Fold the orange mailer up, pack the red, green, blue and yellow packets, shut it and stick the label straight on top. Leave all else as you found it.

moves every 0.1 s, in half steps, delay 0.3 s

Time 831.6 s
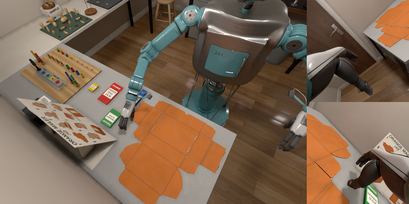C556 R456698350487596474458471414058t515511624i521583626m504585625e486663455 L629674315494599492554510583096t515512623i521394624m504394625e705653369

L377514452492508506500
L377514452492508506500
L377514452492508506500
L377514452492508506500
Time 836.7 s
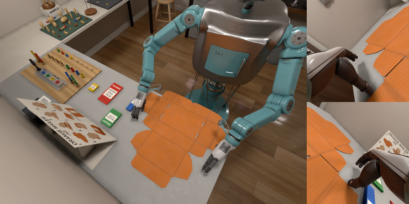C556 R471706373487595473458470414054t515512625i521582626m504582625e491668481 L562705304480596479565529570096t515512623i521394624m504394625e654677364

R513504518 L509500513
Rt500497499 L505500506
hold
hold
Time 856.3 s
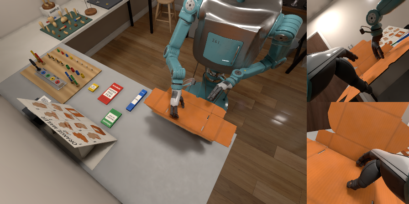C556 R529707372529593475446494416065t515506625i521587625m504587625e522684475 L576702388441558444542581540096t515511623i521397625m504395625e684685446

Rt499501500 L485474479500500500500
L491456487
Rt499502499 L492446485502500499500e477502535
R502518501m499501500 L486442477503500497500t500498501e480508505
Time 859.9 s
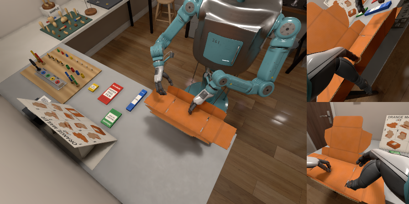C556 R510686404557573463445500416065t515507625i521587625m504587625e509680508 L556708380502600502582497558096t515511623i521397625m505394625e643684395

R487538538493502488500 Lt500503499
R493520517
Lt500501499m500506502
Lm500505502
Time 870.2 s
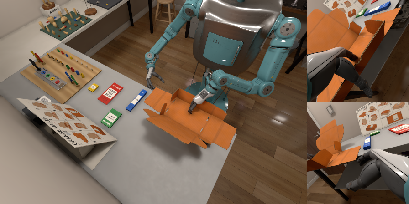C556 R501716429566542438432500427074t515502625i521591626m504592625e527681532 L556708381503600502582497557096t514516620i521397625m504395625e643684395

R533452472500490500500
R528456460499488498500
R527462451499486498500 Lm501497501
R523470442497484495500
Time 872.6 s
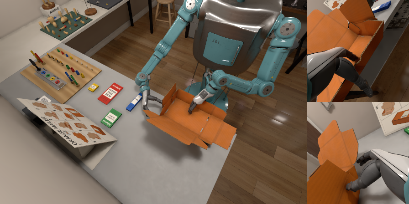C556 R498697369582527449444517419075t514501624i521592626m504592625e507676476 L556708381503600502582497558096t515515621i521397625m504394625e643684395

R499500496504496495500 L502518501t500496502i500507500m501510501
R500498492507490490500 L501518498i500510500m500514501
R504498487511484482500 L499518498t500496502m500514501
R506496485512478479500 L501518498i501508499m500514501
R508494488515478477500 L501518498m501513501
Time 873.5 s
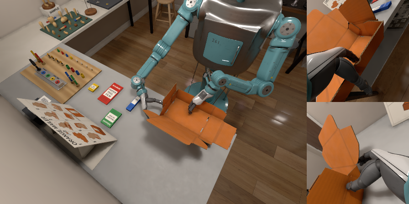C556 R500695367593516467463535414074t515503624i521592626m504592625e504665461 L554708380503600502582496557091t515512623i521410625m504402624e641683394

R521500527510498488500 L499520496t500498501i500502501m501502501
R521500527510502488500t500499500 L499520496t500485503i500508500m501504501
R521498523511504491500 L499520496t501472504i500515500m501507501
R519498514513512498500m499497500 Lt501464502i499520498m501510500
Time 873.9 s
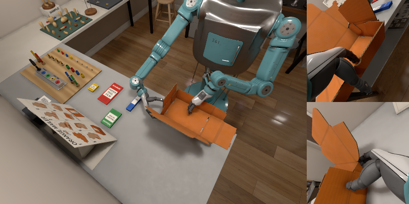C556 R504694371596509473472545416073t516504624i521592626m505592625e504669466 L553708379503600502582496557086t515511623i521414625m503406624e640683394

R517498507515522504500t499499500e495518559 L502520499t501472500
R518498503513528512500e494516563 Lt501481497i499515498m500509500
R519500499510528517500t500499501m498496501e496514555 Lt501491496i500508499m500512500
R520502497504528522500e501514548 Lt501488495i500513499m500522500
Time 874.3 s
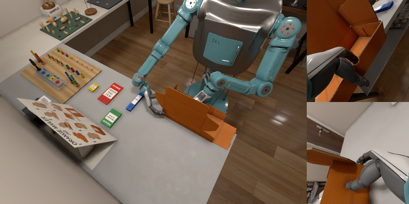C556 R507693375594508466468553422074t516503624i521592626m505593625e504674477 L552708378503600503582496557048t515483627i521427625m504413624e640683394

R520504495499526525500e505512541 Lt501492497i500508500m500519501
R520508497490520526500t501504500m500499500 Lt501495499i500503501m500514501
R516512501482514526500t500511500i500496500m500497499 Lt500498499i500497501m500505501
R512514503475506522500t499517500i500491501m500495500 Lt500500499i501495502
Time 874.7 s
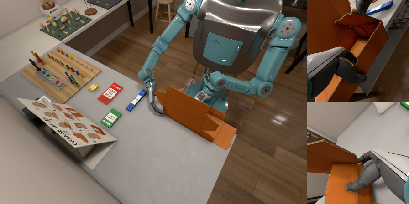C556 R510693375583522449446551433077t515500625i521592626m504592626e503676487 L552708378503600502582496557032t515479625i520442623m504422623e640683394

R507516504472498519500t499518500i500490501m500494500 Lt500501500m500501502
R501518502477494516500t498510500i500496500m500496500 Lt500501500i501495502
R498516501482494513500i500498499m500495499 Lt500501500i500495501
Rt496502499i500500499 Lt500501500i500495501m500500501
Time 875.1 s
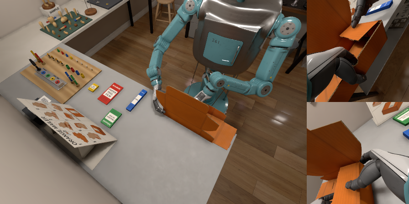C556 R512695375575527440434531432066t518507625i521586626m504591625e507679493 L552708379504600503582495557029t515480624i521444624m504429623e639683394

Rt495501499m500496500 Li500495501
Rt494500500i500501500m500497501 Lt500501500
Rt494499500m500498501
Rt493499500i500502500 Lt500501500i500495501
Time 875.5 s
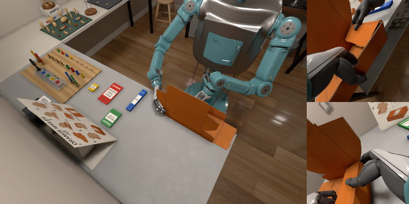C556 R512696376575525439435519427062t522510625i521586626m504589625e508680493 L552708379504600503582495557031t515482624i521442624m504430624e639683394

Rt493499500 L506516502t500505501i500487503m500493503
Rt493498500 L508516502t500514501i500473503m500482502
Rm500499500 L508514502t500519500i500464501m500476501
L508514502i500465501m501476501
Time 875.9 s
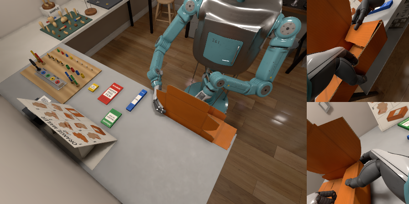C556 R512696376575525439435519427064t522509625i521587626m504589626e508680493 L552708379504600503582495557034t515484624i521440624m504429624e639683394

R500510500499500502500 L506514500i500466498m501480500
Ri500501500 L508510500i501470496m501485500
L508496500501502496500i501475495m500490499
L508472502501506496500i500497499
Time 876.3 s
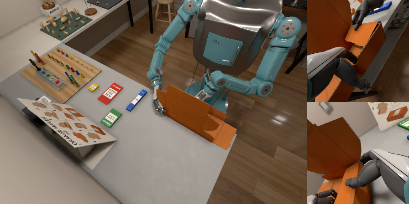C556 R512696376575525439434519427065t522508625i521587626m504589626e508680493 L554707380504600504582495557078t515502624i521413626m504405625e640683394

L506436502498522499500i500508502m499500500
L503412503498536501500i500511503m500506501
L502418501498536501500i500507502m500507501
L500436500498528501500
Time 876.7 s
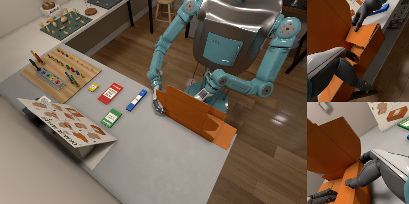C556 R512696376575525439434519427066t522508625i521588626m504589626e508680494 L555701381505600503586495550092t515503624i521396624m504396624e640681391

L500464500499516502500
hold
hold
hold
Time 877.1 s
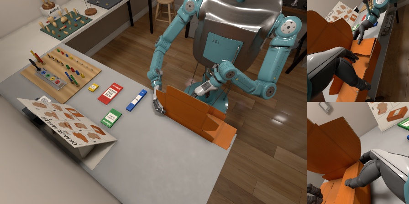C556 R512696376575525439434519427066t522508625i521588626m504589626e508680494 L555687381504600500595497531085t515503624i521403625m504402625e638676385

hold
hold
L498504499
hold
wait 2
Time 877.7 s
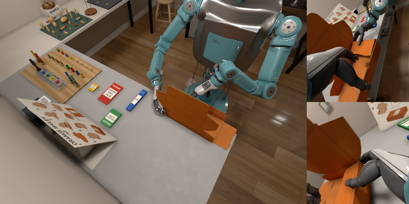C556 R512696376575525439434519427066t522508625i521588626m504589626e508680494 L555687381503600500595497531085t515503624i521403625m504403625e638676385

L488498505500512500500t500494500i500505500m500505500
L474496509498524501500
L460492515497538503500m500505500
L448490520496550505500t500495500i500504500m500505500e475466472
L443490523496556507500t500495500i500505500m500505500e471456464
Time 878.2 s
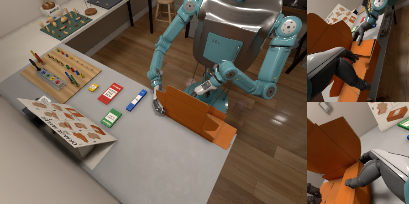C556 R512696376575525439434519427066t522508625i521588626m504589626e508680494 L553687381503600500597497526080t515500624i521405626m504405625e636675384

L444490521494556505500t500495500m500505500
L441494523496554505500t500495500i500504500m500505500
L438500526496552505500t500495500i500505500m500505500
L440510526496546505500t500495500m500505500
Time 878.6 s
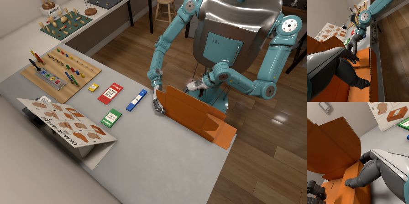C556 R512696376575525439434519427066t522508625i521588626m504589626e508680494 L543685385500600496599500490068t516494624i521411625m504411625e629668379

L444520527496538505500t500496500i500505500m500505500
L459532519499524504500t500496500i500505500m500505500
L478542512499512502500t500496500i500505500m500505500
L490548507t500496500i500505500m500505500
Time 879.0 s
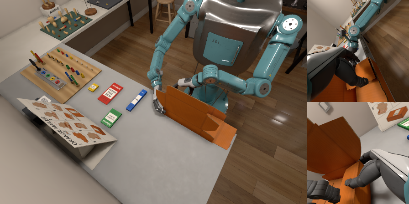C556 R512696376575525439434519427066t522508625i521588626m504589626e508680494 L530686391495600494589502455057t516489624i521416625m504417625e618663380

L494546505t500496500i500505500m500505500
R499506502500498500500 L498546501i500505500m500505500
R498504499502498499500 L498546501500500500500t500496500i500505500m500505500
R494498500511496491500 L498542501t500502500i500505500m500505500
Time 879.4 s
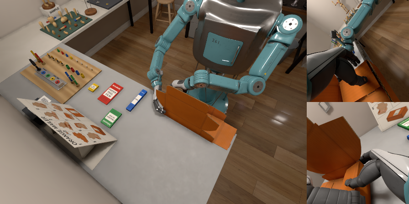C556 R512696376575525439434519427066t521507625i521588626m504589626e508680494 L525695393493600494585503448048t516485624i521422625m504423625e616665384

R492490500518492482500 L498538501i500505500m500505500
R488484499521492479500 L498532501i500505500m500505500
R488480497521492479500t499495500i500503500m500502500 L498524499i500505500m500505500
R490484497515494484500 L498516501i500506500m499500500
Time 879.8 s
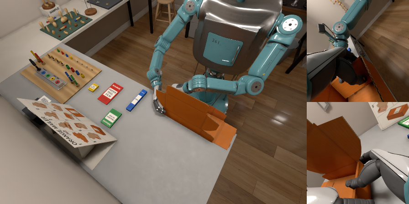C556 R512696376578525442437527427067t517507625i521588626m504590626e505678492 L524703394493600494585503448040t515484624i521428626m505429625e617667386

R494492498510496488500 L499510502i500506500
L499506502t500493500i500503499m500503499
L498504501t501481497i500509497m500507498
L497504503t503470493i499516494m501511496
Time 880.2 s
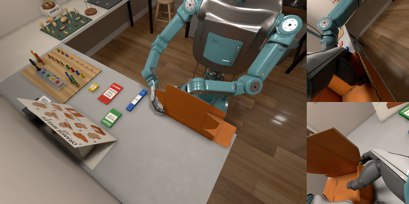C556 R510692376584520449446544428073t515503625i521591626m504592626e502675488 L524707394493600494585503448038t515486624i521434626m504432626e616668387

Rm501500499 L497502503t503471493i499517494
L498500501t502475493i499518494m500511497
L496498501i500518494m500511497
Rm500499500 Lt502478493i500518493m500511497
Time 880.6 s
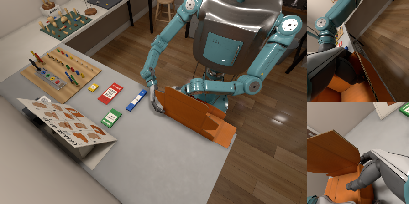C556 R510692376584520450447546429074t515502625i521591626m504592626e502675488 L523708395493600494585503448023t515475623i521438624m504437624e616668387

Lt502479493i499516494m501510497
Rm499499501 Lt501480493i498514495m500508498
Lt501480493m500508498
Rm499498501 Lt502479492i500514495
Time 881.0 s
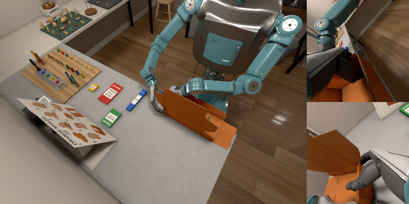C556 R510692376584520450447546429075t515502625i521591626m505592625e502675488 L523708395493600494585503448005t516466622i522447622m504445622e615668388

R499502502499500502500m499497500 L500498500t503477491i500516494m501509497
R501506502494500507500 Lt503476491m501510497
R501512504486500513500 Lt501474490
R503520505478498519500
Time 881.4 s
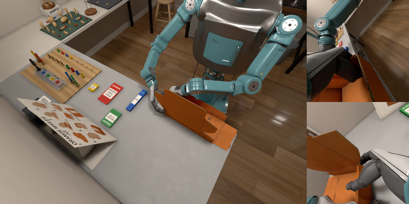C556 R510692375584520450447546429075t515502625i521591626m504592626e502675488 L523708395493600494585503448004t516467623i522449623m504447624e615668388

R503524505473498521500
R503520503476500518500
R503518503483500514500m501500500
R503516503491500510500t492502499m501501500
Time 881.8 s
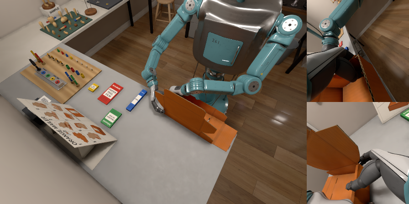C556 R510695376583522448444531423074t516502625i521591626m504591626e506678490 L523707395493600494585503448004t516468624i524451624m504448625e615668388

hold
hold
Rt487502500 Lt502472488m500509495
R504512501t485503500
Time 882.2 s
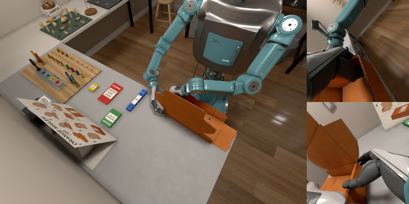C556 R510696377581523445441518421075t526501624i521591626m504591626e508680491 L523708395493600494585503448004t516468624i524451624m504448625e615668388

Rt484503500
Rt482503500
Rt480504500 L498496499
Rt479504499
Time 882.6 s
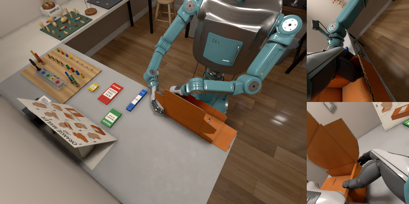C556 R510696377581523445441518421075t526501624i521591626m504591626e508680491 L523708395493600494585503448004t516468624i524451624m503448625e615668388

Rt477505499
Rt476505498
Rt474506498
Rt473506498
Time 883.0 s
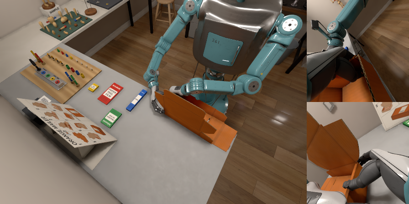C556 R510696376581522445441518421075t524501624i521591626m504591626e508680491 L523708395493600494585503448004t516468624i524451624m503448625e615668388

Rt473506497
Rt473507497
Rt473507497
Rt473507497
